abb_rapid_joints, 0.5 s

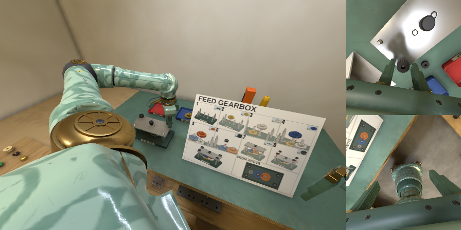R joints 123 18 -96 107 -101 102 -126, 411 -26 249, 0 0 -100, 0 -100 0, 110. L joints 78 101 -80 117 115 -92 29, 335 501 98, 0 1 -100, 28 96 1, 35. Torso joints 278. Base. Head 62 39. Camera 131 76 524, 37 69 -63, 88 -47 0
T_ROB_R: MoveAbsJ [123.0,18.3,-96.4,106.7,-100.6,102.4,-125.6], vmax, fine, tool0;
T_ROB_R: g_MoveTo 110.0;
T_ROB_L: MoveAbsJ [77.8,100.5,-80.4,117.1,115.0,-92.4,28.8], vmax, fine, tool0;
T_ROB_L: g_MoveTo 35.1;
Set_torso [277.5];
Set_base [0.0,0.0,0.0];
Set_head [62.0,38.8];

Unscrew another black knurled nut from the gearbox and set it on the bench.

T_ROB_R: MoveAbsJ [123.1,18.3,-96.4,106.7,-100.6,102.5,-125.7], vmax, fine, tool0;
T_ROB_L: MoveAbsJ [81.4,100.4,-83.4,117.3,115.0,-93.7,-39.0], vmax, fine, tool0;
Set_base [-0.1,0.0,0.0];
